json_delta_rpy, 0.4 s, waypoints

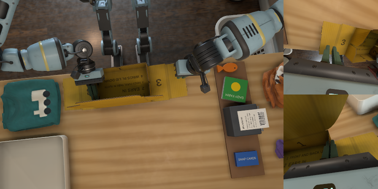R 446 -127 48, 86 10 -50, 3 -99 -14, 2. L 392 225 124, 3 -19 -98, 2 -98 19, 9. Base. Camera 578 54 942, -15 1 -99, 8 100 0

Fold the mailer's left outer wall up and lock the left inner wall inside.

{"right": {"position": {"x": -2.2, "y": -2.2, "z": -8.1}, "rotation": {"roll": 3.0, "pitch": -0.2, "yaw": 0.5}, "grip": 0.00}, "left": {"position": {"x": 0.3, "y": 53.4, "z": -39.1}, "rotation": {"roll": -9.6, "pitch": -0.3, "yaw": 0.0}, "grip": 0.00}, "base": {"forward": 0.0, "left": -0.1, "turn_left": 0.0}}
